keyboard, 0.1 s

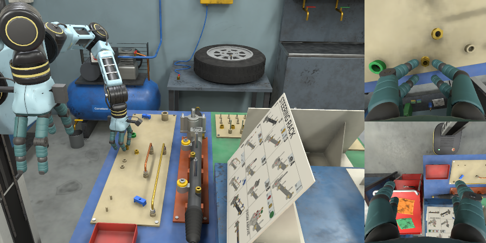R -253 346 549, 0 100 0, 6 0 100, 112, tips 19 -66 131, 19 66 131, -19 66 131, -19 -66 131. L -243 739 1178, 0 100 0, -26 0 -97, 24, tips 18 20 131, 19 -20 131, -19 -21 131, -19 20 131. Base. Camera 757, 0 47 88, 100 0 0

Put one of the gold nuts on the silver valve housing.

L> d1 x5 thumb 0 -5 1 index 0 4 0 middle 0 5 0 ring 0 -5 0
